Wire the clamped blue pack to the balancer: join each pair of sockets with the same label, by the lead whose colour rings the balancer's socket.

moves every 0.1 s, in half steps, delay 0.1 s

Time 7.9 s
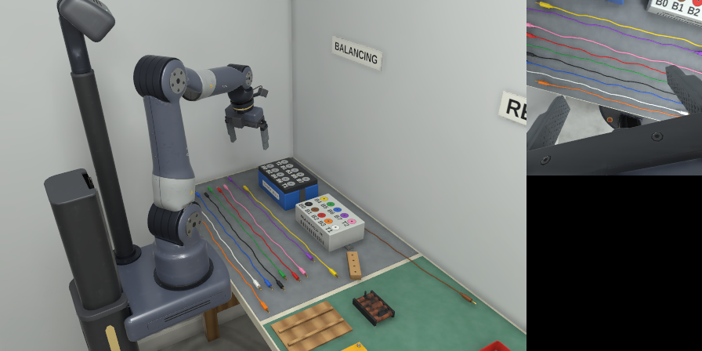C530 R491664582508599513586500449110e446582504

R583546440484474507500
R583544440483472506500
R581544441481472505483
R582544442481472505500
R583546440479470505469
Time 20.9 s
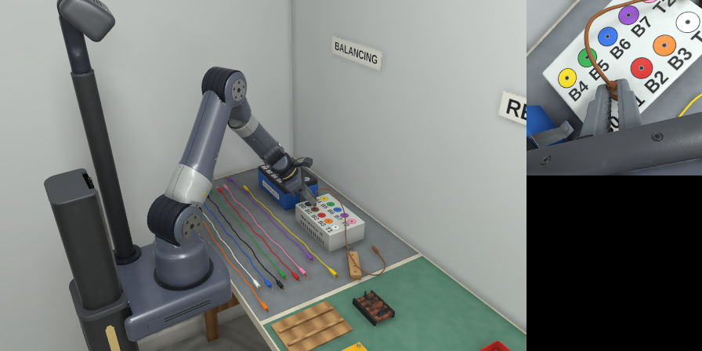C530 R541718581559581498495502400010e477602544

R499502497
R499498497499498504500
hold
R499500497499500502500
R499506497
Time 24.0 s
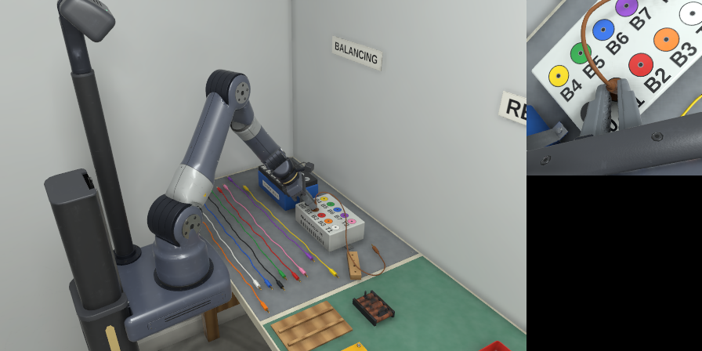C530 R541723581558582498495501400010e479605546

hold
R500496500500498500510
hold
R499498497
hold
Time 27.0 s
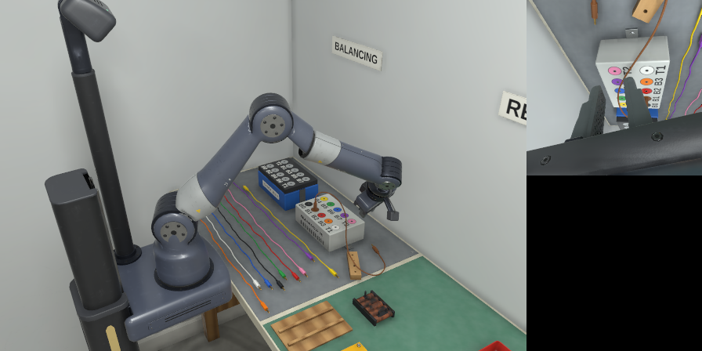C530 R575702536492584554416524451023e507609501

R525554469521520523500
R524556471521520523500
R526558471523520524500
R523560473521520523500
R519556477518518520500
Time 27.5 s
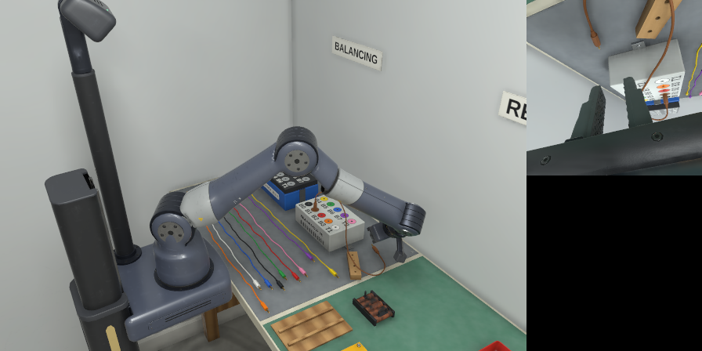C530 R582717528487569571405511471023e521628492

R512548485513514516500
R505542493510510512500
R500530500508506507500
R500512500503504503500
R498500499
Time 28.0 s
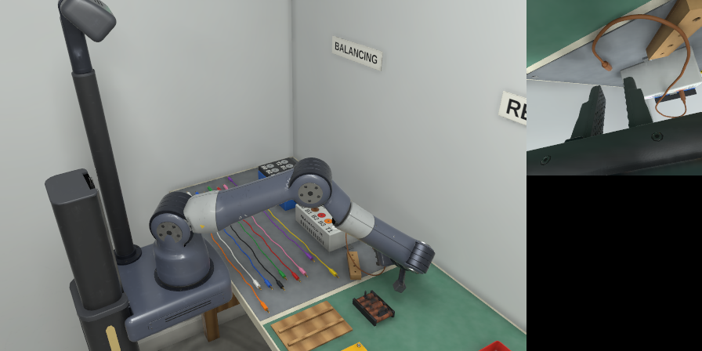C530 R586730524487558581401500483023e528644487

hold
hold
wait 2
R497498503
hold
hold
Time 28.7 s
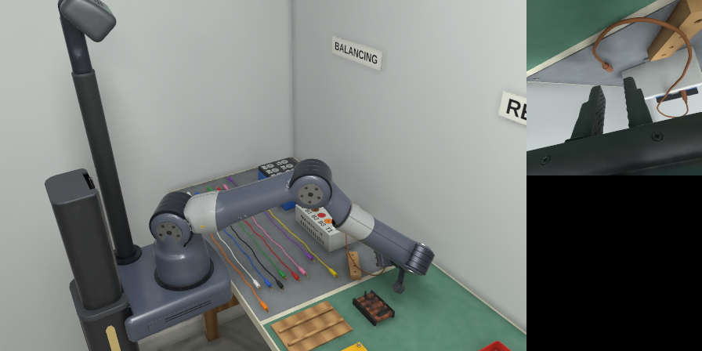C530 R585730524487558581401500484023e528644487

hold
R496512537500496500496
R497528576500492500494
R496536588500488500500
R497534574501490498500
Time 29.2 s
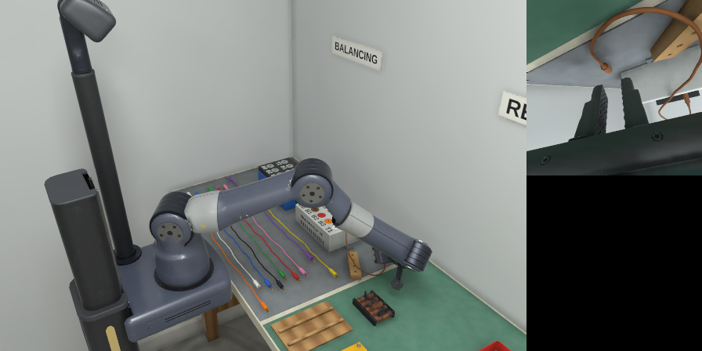C530 R585733533484557580402499481017e529646491

R498532551
R498530527500498500500
R498526510
R497522503
R497516501
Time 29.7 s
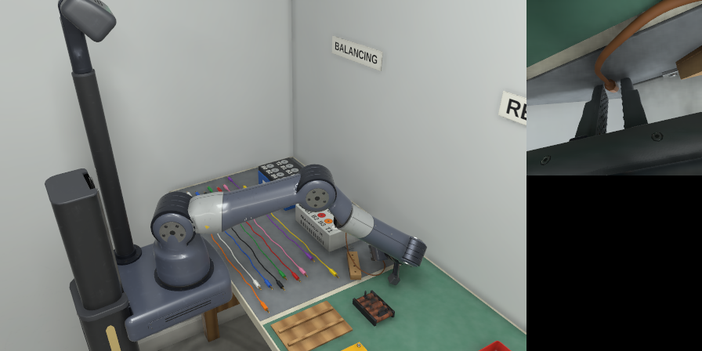C530 R585742545480557580403500476017e531655498

hold
hold
R497508501498500499482
R497502501
hold
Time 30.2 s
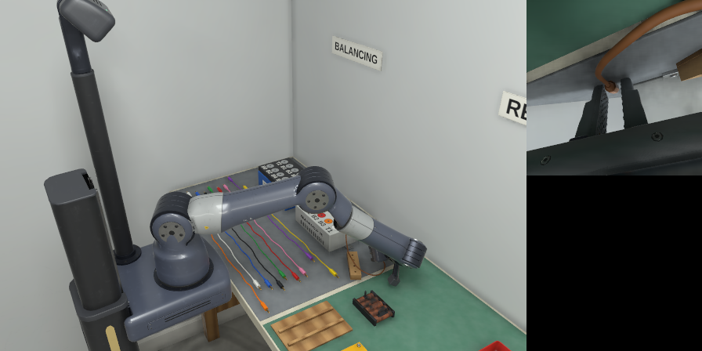C530 R585742544480556580403500476016e531656498

hold
hold
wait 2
R497482501
R497458501498500499500
R498428499493494497500
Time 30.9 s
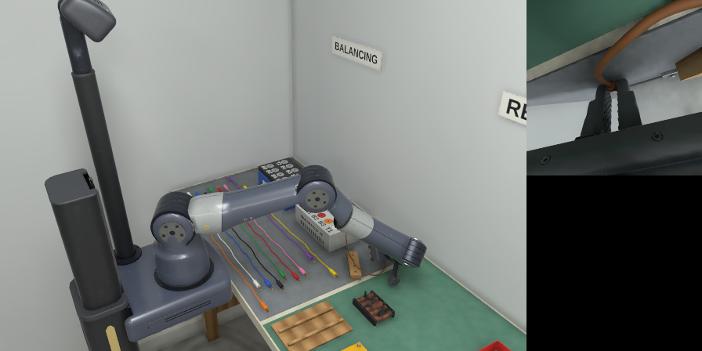C530 R585741545480557580403500476010e531654498

R497410497484486496500
R496398494479482494500
R495396496478480491500
R491392501476478491500
R486394508476478491500
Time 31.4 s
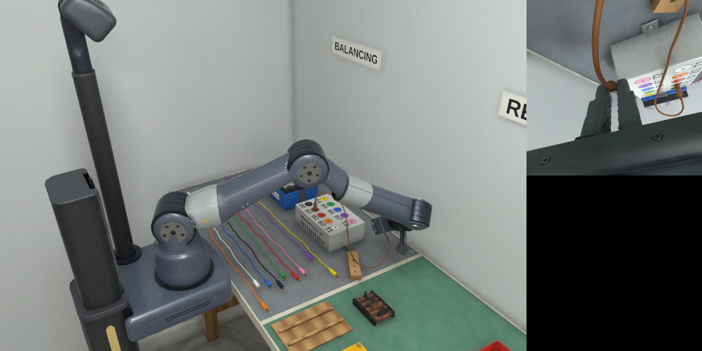C530 R585717544475569568406500465010e525637502

R478404524476478489500
R469418542475476486500
R457438561474474484500
R449462572474476484500
R446482580476476484500
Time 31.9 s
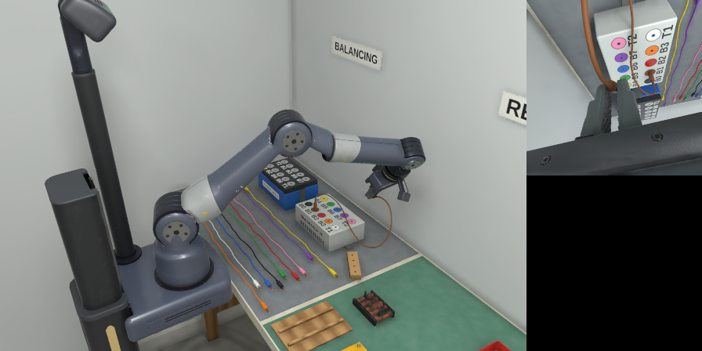C530 R578694553472585544416500445010e515620512

R448492581479476483500
R446496580479476481500
R446496578480476479500
R448498579481476478500
R453500578481476478500
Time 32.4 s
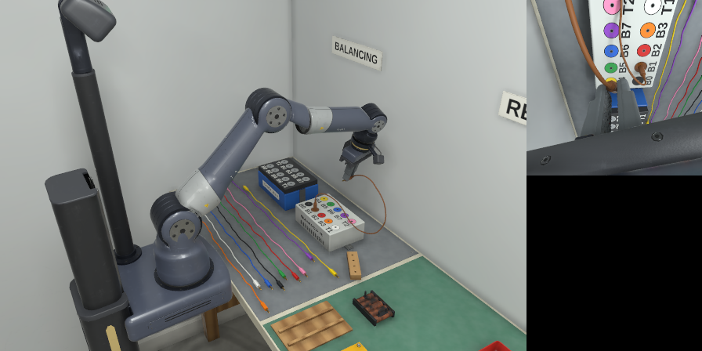C530 R564691574480596519431500428010e503612528

R453498578483476476500
R451496578483476476500
R450496579484476475500
R452496580487478473500
R451496582489476474500
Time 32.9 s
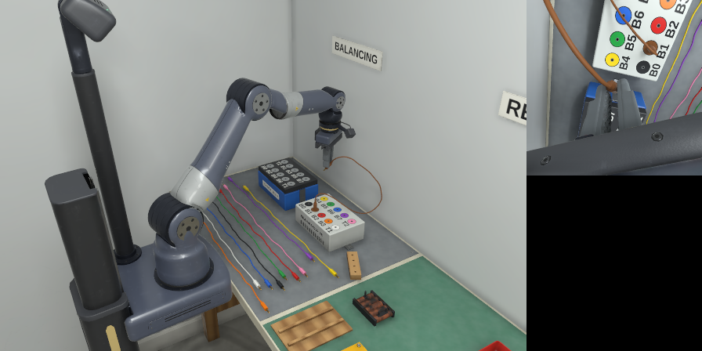C530 R552691596500600500449500414010e491610542

R450496586489476474500
R451496588489476472500
R451494588491476473500
R448494589491476473500
R448494591494478472500
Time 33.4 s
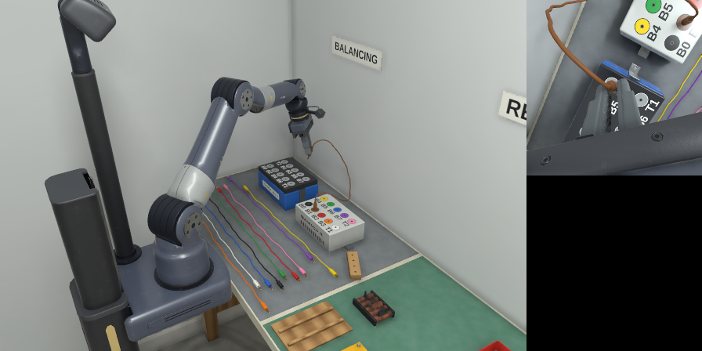C530 R539690620526596492469500405010e479614556

R448496589496478473500
R449502588497478475500
R454526581497480475500
R463550569498482478500
R477566543499488485500
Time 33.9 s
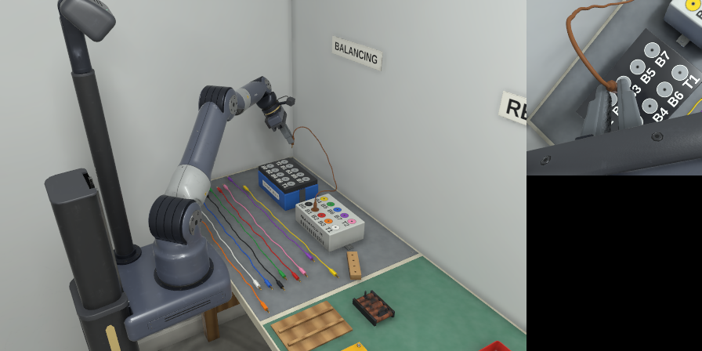C530 R526692645550586494489500401010e468624571

R490570515501494492500
R497560501
R499544497
R500522496
hold
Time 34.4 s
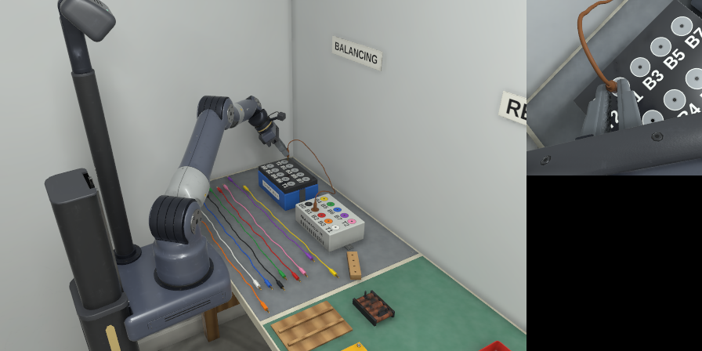C530 R522709651557582497495500400010e465633576

R499498497
R499498497
hold
hold
R501496496
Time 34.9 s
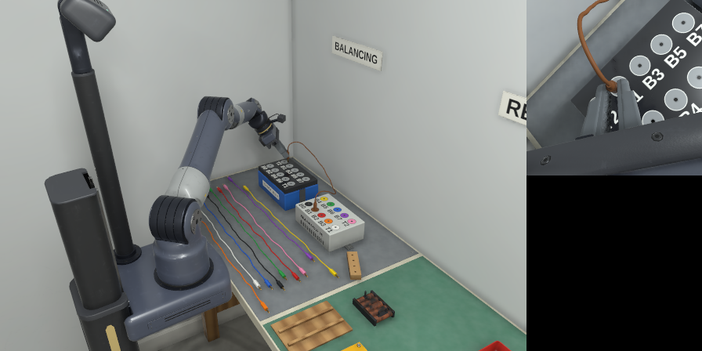C530 R522710651557582497495500400010e465633577

R502496494
hold
hold
hold
hold
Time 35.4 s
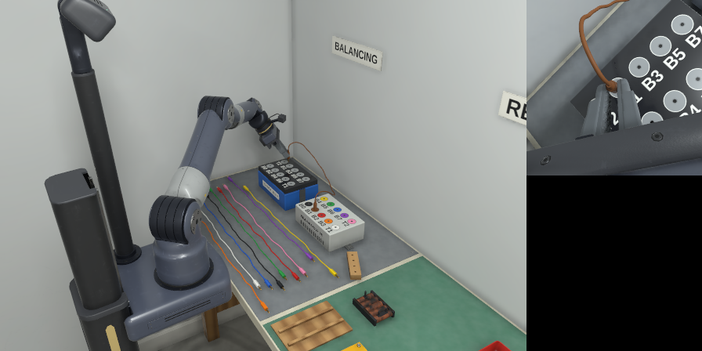C530 R523709651557582497495500400010e466633576

hold
R503508497
R505518498499500497500
R505520498
R501516498501500498500
R501510498
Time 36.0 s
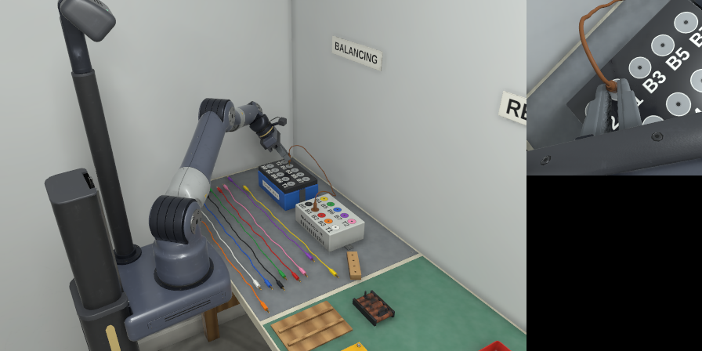C530 R524713651558582496495499400010e466635577

R499508497
R499506497
hold
hold
hold
R499506497
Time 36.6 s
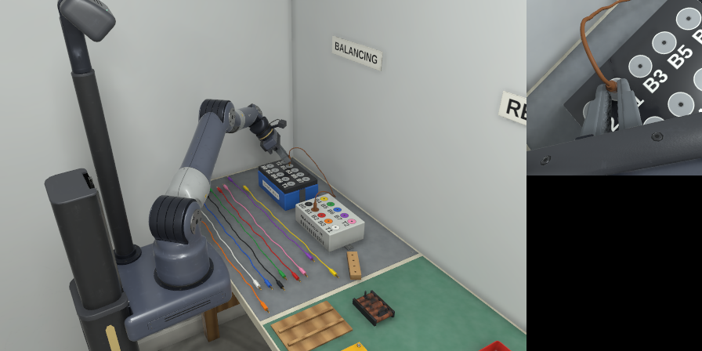C530 R524715651558581497494500400010e466636578

R501514498
R501522496
R501526496500500504500
R501528496
R501532496
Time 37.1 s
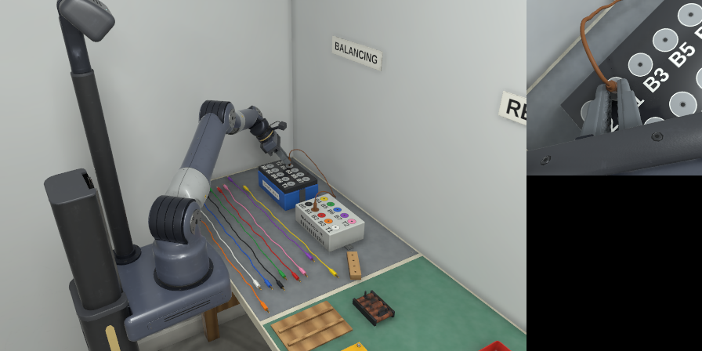C530 R524717651558582497494500400010e466637578

R501528496
hold
hold
R501510496499500502500
R499498497
R499494497500500500500
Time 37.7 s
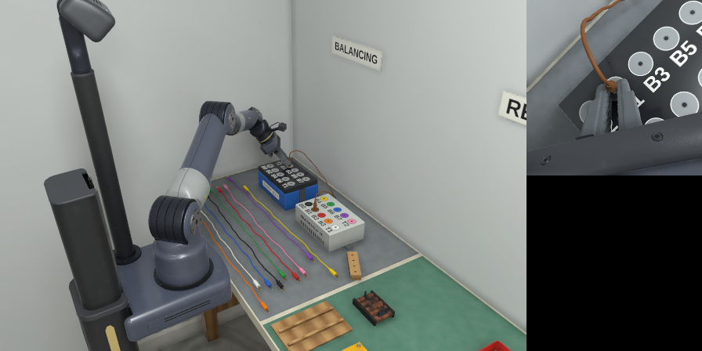C530 R524718651558581497495500400010e466638578

hold
hold
R499494497500500500510
hold
hold
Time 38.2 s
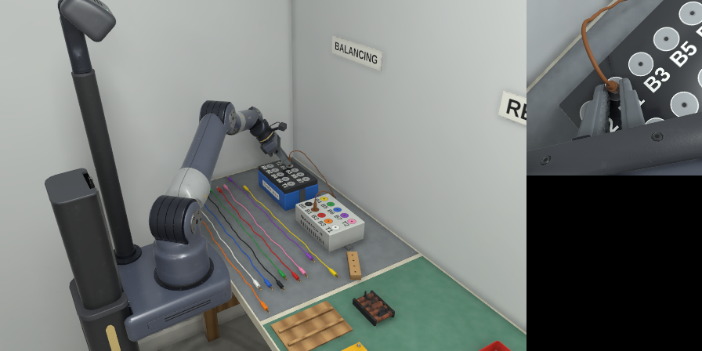C530 R524717651558581497495500400019e466637578

hold
R497492497
R488454498
R479412498
R475398497502504507500
R474408494501508513500
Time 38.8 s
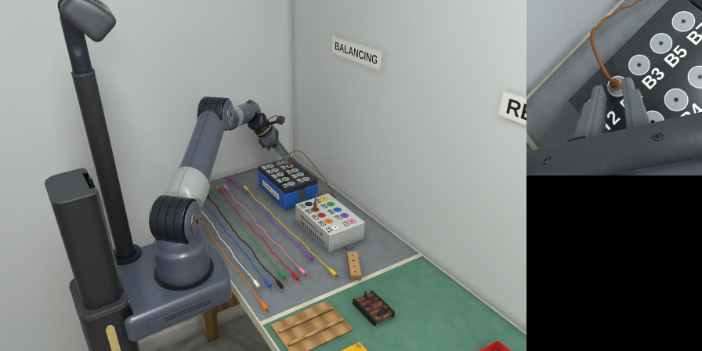C530 R522711651558581497494500400020e464632576

R464434493502514522500
R446460490504520529500
R438480489505522532500
R435490490505522532503
R435498490507522533500
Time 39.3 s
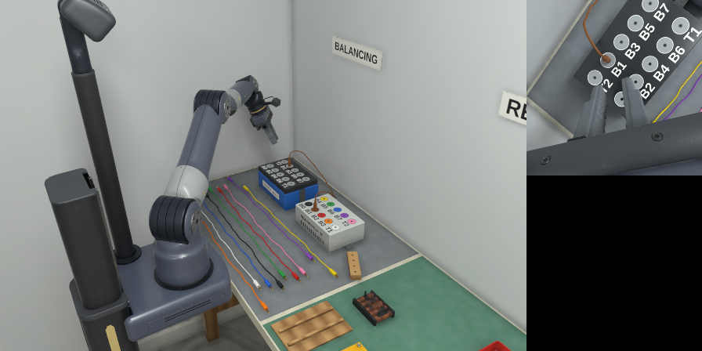C530 R512693650542591493483500402020e463627573

R437502491509522531500
R442502490511522532500
R441500492511522532500
R443504493512520530500
R445506494515520529500
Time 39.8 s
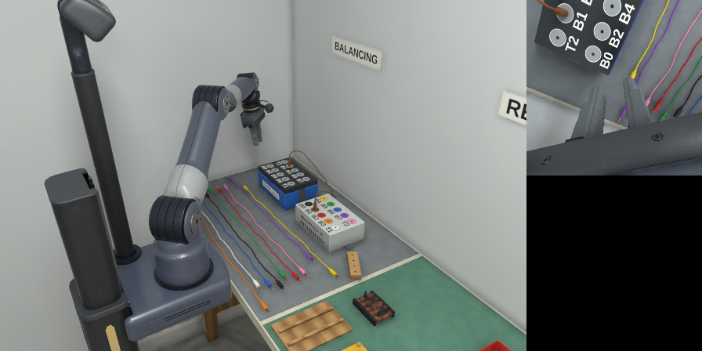C530 R493693648509600496461500408023e463622570

R446510494516522530500
R448514495517522528500
R452522497517522528500
R458526499518522526500
R466534500520522527500
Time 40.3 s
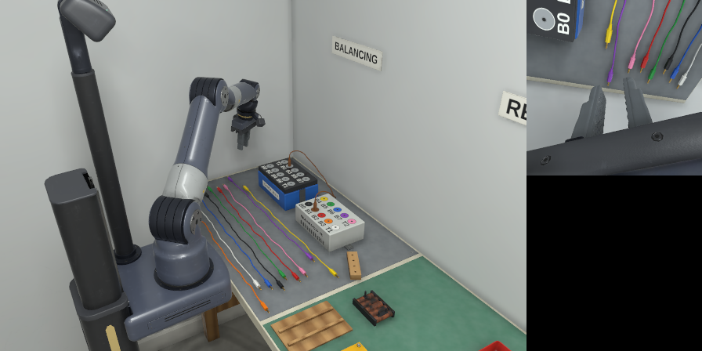C530 R480697647486598510445500416023e463614564

R472538500522520526500
R482542502523520524500
R486542503523522524500
R492546503523522524500
R496548505524522522500
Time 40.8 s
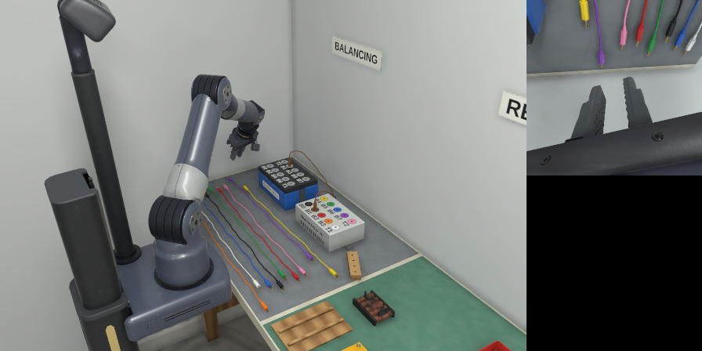C530 R472708648466587535428500430023e466612561

R498548506526520521500
R499548504527522519500
R501548503526520516500
R500546504524520516500
R500542504521518512500
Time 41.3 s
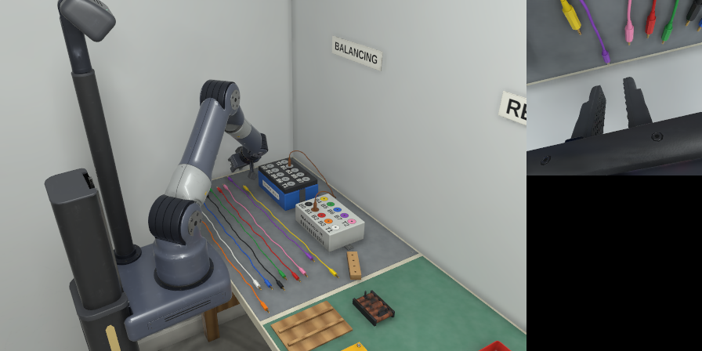C530 R471721650461571559417500444023e471618564

R501536503518514509500
R502520501511508504500
R501504498506502502500
hold
hold
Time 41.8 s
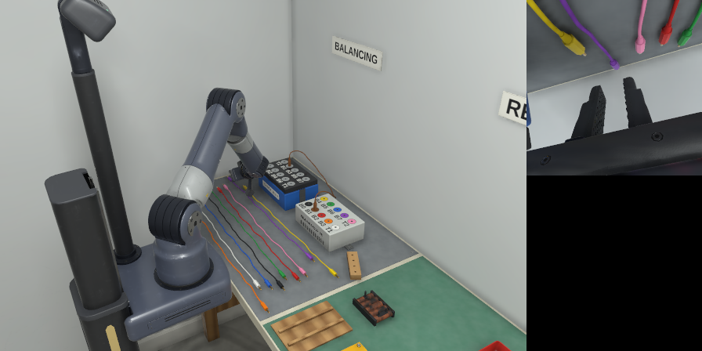C530 R472730651463558573411500455023e474624568

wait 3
R498498499
hold
hold
R501498498
hold
R492504516500500500497
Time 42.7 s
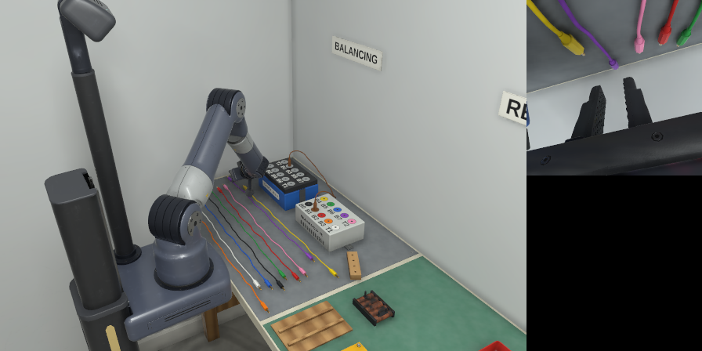C530 R472730651463557573411500454023e474625568

R476516546500498500500
R465528564500496500497
R466532562500496500500
R476530546
R486528527
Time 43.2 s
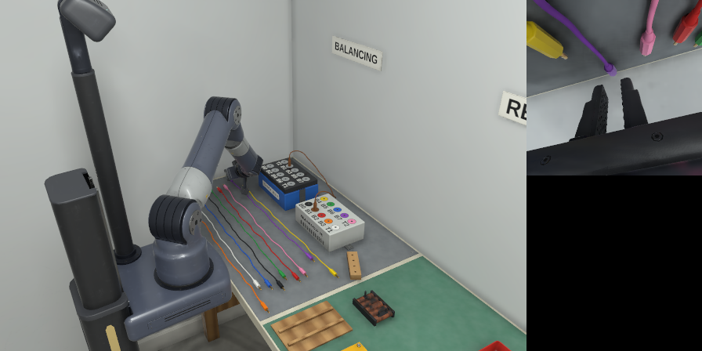C530 R465736665461557572412500452018e471633575

R492526510
R497522501
R501516498
hold
hold
